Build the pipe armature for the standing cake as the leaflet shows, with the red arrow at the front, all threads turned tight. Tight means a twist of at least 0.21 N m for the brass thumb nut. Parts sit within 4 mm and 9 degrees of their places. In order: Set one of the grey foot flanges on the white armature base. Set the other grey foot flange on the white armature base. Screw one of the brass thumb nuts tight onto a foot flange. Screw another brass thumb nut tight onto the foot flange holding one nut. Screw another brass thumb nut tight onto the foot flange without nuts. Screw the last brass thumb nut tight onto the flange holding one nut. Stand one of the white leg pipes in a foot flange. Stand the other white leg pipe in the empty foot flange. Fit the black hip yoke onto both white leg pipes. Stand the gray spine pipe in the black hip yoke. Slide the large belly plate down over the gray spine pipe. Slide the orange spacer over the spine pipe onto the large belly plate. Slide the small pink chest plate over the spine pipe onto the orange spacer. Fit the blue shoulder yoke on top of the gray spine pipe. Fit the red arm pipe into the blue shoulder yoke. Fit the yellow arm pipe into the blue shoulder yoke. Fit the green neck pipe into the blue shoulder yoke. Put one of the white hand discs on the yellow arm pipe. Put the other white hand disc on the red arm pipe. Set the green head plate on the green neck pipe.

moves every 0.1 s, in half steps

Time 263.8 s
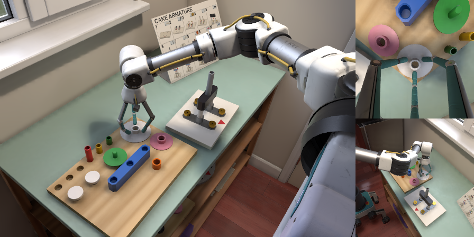C543 R476697446500600500405500531046t500470699i525515700m474514700e562590433

hold
hold
Rt500502500i497498500m503499500
Rt500508500i492495500m508496500
Rt500503500i498499499m502499499
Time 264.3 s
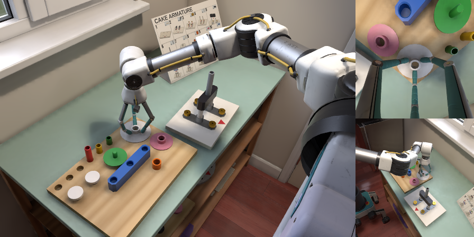C543 R476697446500600500405500531034t500476699i520511700m479512700e561590432

Rt500505499i493496498m507496498
Rt500502500i497499500m502499500
Rt500504501i497498501m503498501
Rt500501500i499499500m501499500
Rt500504498i493496497m507496497
Rt500509496i488493495m512493495
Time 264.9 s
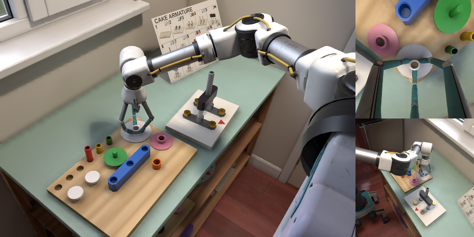C543 R476697446500600500405500531029t500478699i518510699m482510699e561590432

Rt500510497i487493495m513493495
hold
Rm512493496
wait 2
R501482497
R503464498500496500500
R512434505500482500500e517466511
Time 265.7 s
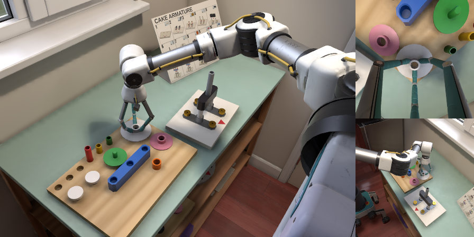C543 R476695446500600500405500530028t500479698i517510699m482510699e562590433

R525412511500468500500e536454515
R537400521500458500500e548448517
R546398525500452500500
R550402529500448500500
R553408530499448498500
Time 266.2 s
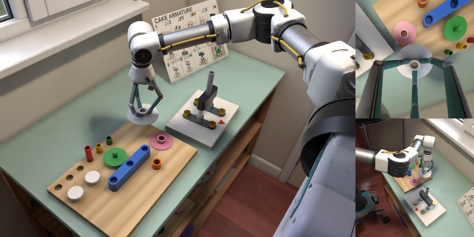C543 R484677451500600500400500502028t500479698i517510699m482510699e571581436

R553414530499446498500
R553418530499448498500
R553422530500446500500
R555424529500448500500
R558426530500446500500e556470501
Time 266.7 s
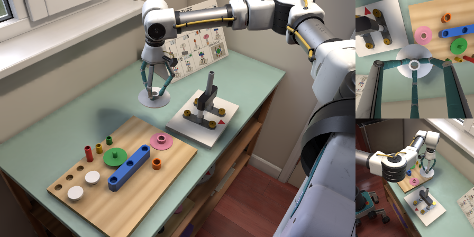C543 R494662457500600500406500467028t500479698i517510699m482510699e582575437

R559428531500448500500
R561428532502446499500
R561428532502448499500
R567430534501446497500
R570430535499448498500
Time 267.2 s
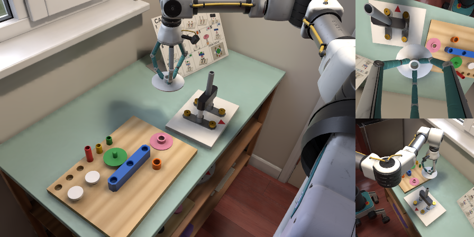C543 R504650463500600500421500439028t500479698i517510699m482510699e593570437

R577434535499448498500
R579436536500450500500
R579450531500456500500
R573464528500464500500
R559480520500476500500
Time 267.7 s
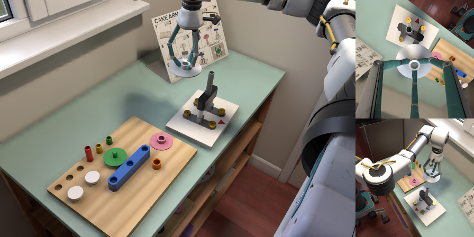C543 R520639471500600500445500417028t500479698i517510699m482510699e604568435

R548492512502484499500
R535500506
R523504501
R513504499
hold
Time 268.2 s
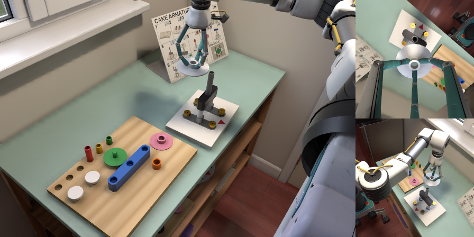C543 R526640473500600501449500414028t500479698i517510699m482510699e610569434

R503500496
hold
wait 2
R520498496e519498494
R541500496e537500489
R561502494e552500483
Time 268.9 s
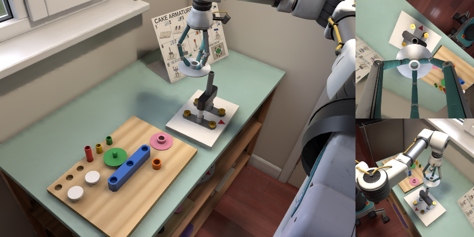C543 R528640473500600501449501414028t500479698i517510699m482510699e612569433

R570504493e558508481
R570506493e557510480
R563504495
R552504494
R538504495
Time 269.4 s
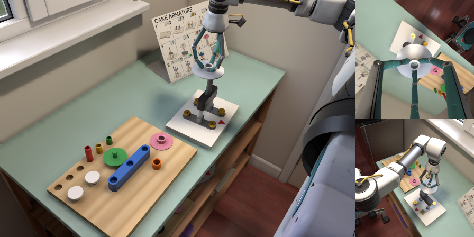C543 R540642472500600501449500414028t500479698i517510699m482510699e623570430

R524506494
R511506496
R505508497
R501512497
R501520497
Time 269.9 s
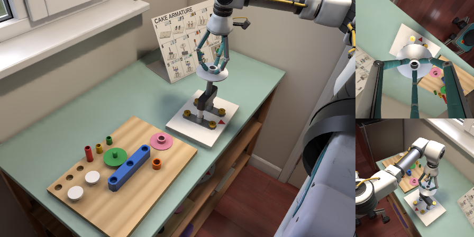C543 R543644472500600501449500414028t500479698i517510699m482510699e625571429

R501530497
R500542496t500508498
R500554496
R500564496
R503572496
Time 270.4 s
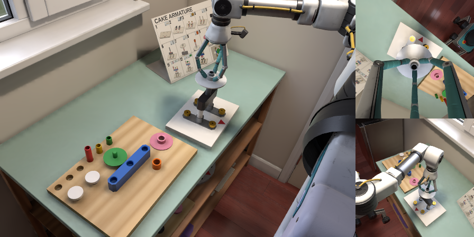C543 R543653472500600500449500414028t500479698i517510699m482510699e625573429

R501572497
R501570497
R501560497
R501548497
R502532495
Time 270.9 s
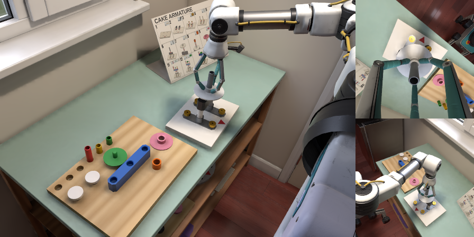C543 R543666472500600500449500414028t500479698i517510699m482510699e623575429

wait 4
Rt500504499i494497498m506496498
Rt500499500i500500501m500500501
Ri501500500m499501500
Rt500499500i501501500m499501500
Rt500498500i502501499m498501499
Rt500497500i502501500m498501500
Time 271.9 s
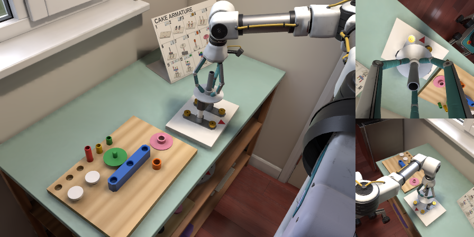C543 R543668472500600500449500414033t500476699i519511699m480511699e623575429

Rt500495500i505503500m496503500
Ri505503501m496503501
Rt500498501
hold
Ri501501500m499500500
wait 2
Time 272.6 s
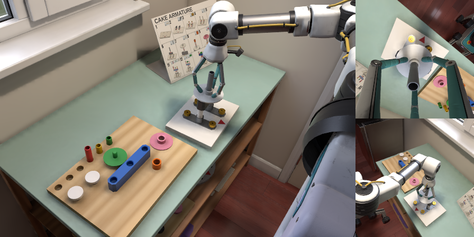C543 R543668472500600501449500414045t500471700i525515699m475514699e623575429

R499482498i499500500m501500500
R499464498
R501428497
R503398496
R500372496
